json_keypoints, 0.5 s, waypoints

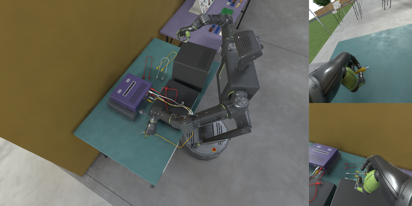R 380 -338 413, 21 37 -91, 87 -50 -1, 11, tips 17 29 106, 17 66 108, 6 44 74, -10 40 66, -21 39 59. L 598 279 42, 27 -2 -96, -5 -100 1, 1, tips 18 -35 106, 19 -56 107, 7 -45 63, -10 -42 56, -22 -42 51. Base. Camera 483 800 1391, 5 -51 -86, -100 -9 0
{"right": {"points": [355.6, -382.5, 522.1, 367.0, -330.3, 413.6, 393.7, -345.7, 413.4], "thumb": [17.0, 29.0, 106.5], "index": [17.3, 65.9, 108.1], "middle": [5.9, 43.6, 73.8], "ring": [-9.7, 40.3, 65.8], "little": [-21.4, 38.8, 59.4]}, "left": {"points": [565.4, 281.4, 157.3, 597.5, 268.6, 42.0, 598.4, 289.1, 41.8], "thumb": [17.7, -35.1, 105.6], "index": [18.6, -56.0, 107.5], "middle": [6.6, -45.3, 62.9], "ring": [-10.4, -42.5, 55.9], "little": [-22.1, -42.4, 50.8]}, "base": [0.0, 0.0, 0.000]}

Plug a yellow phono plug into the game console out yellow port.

{"right": {"points": [355.4, -382.7, 522.2, 366.7, -330.3, 413.7, 393.5, -345.8, 413.5], "thumb": [16.6, 28.6, 106.3], "index": [17.0, 65.6, 108.0], "middle": [5.7, 44.1, 73.6], "ring": [-9.7, 40.4, 65.6], "little": [-20.8, 38.7, 59.1]}, "left": {"points": [540.9, 282.0, 340.4, 567.4, 256.0, 225.9, 571.3, 275.8, 224.1], "thumb": [19.7, -51.6, 96.2], "index": [21.7, -40.4, 97.6], "middle": [6.6, -44.5, 62.6], "ring": [-10.6, -42.7, 55.8], "little": [-21.7, -42.4, 50.7]}}
